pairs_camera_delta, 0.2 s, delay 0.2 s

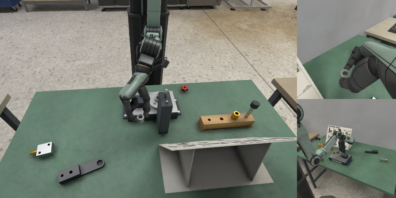R -32 66 634, 25 92 31, -86 36 -37, 12, tips 20 35 148, 20 78 150, 8 54 76, -13 52 67. Base. Camera 677, 2 -68 -73

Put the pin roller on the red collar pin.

position x=+16 y=-97 z=+11 rotation rx=+0.4 ry=+7.0 rz=+7.3 grip=-12 thumb thumb_x=+1 thumb_y=+9 thumb_z=-2 index index_x=+1 index_y=-9 index_z=-2 middle middle_x=+0 middle_y=+0 middle_z=+0 ring ring_x=+0 ring_y=+0 ring_z=+0
